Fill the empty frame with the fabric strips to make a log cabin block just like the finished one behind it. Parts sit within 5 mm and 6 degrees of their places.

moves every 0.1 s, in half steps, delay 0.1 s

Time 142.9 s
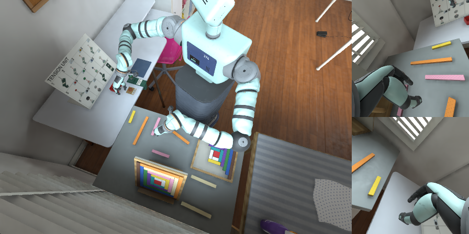C566 R416707377500600501432501427018t512518605i512561606m506536562e426676468 L479713315508598519590485540019t512483604i513438606m505464562e567672291

hold
L503496501
hold
hold
hold
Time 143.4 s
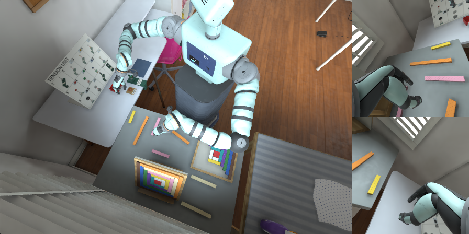C566 R416707377500600501432501427018t512518605i512561606m506536562e425676468 L479713315508598519590485540019t512483604i513438606m505464562e567672291

hold
hold
L481500514498508501500
L459502529494516502500
L438504542493522504500
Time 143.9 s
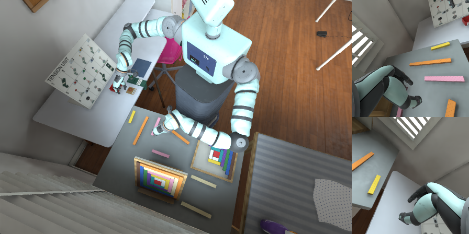C566 R416707377500600501432501427018t512518605i512561606m506536562e425676467 L476713317508598518592486537019t512483604i513438606m505464562e562673292

L422506551491528505500
L413510558492532507500
L408514562492534509500
L408518562492534509500
L410522561490534509500
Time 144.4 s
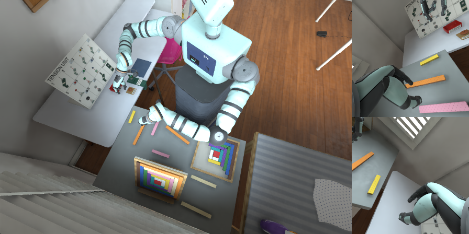C566 R416707377500600501432501427018t512518605i512561606m506536562e425676467 L453717331508599509599492510019t512483604i513438606m505464562e539676304

L411530559491534511500
L415536556493532511500
L431542547494526508500
L449544537496520508500
L469540522498512507500
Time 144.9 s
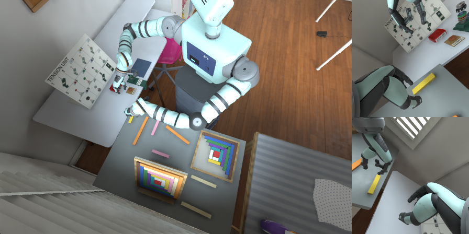C566 R416707377500600501432501427018t512518605i512561606m506536562e425676467 L430727345503600501598498482019t512483604i513438606m505464562e522679322

L486530510
L497516503
L502504499501502502500
L503500501
L503498501
